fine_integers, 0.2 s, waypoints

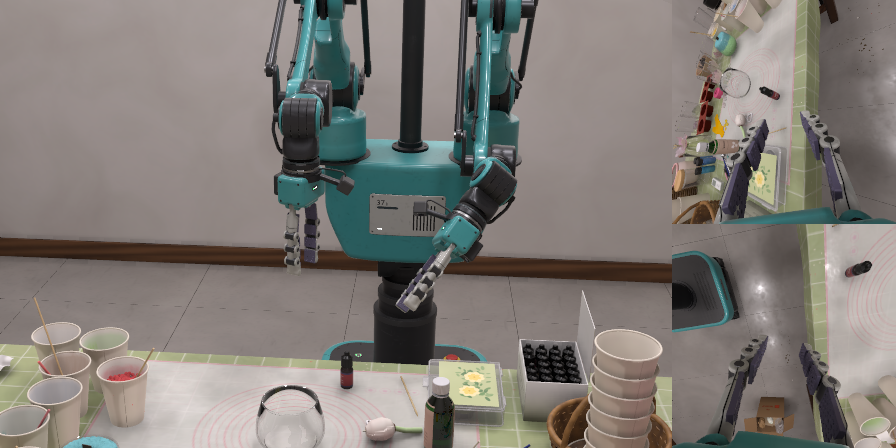R 678 -171 908, 0 0 -100, 93 -37 0, 50. L 729 23 861, 53 -54 -66, -84 -24 -49, 50. Camera 2219 42 1585, -93 -9 -37, -10 100 0
67755,-17097,90830,-25945,-17681,64,4956,72901,2279,86137,20712,-19163,12863,5020

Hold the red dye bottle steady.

71952,-15657,91503,-29225,-11593,-24,4958,75556,-167,85249,22090,-13386,14068,5020
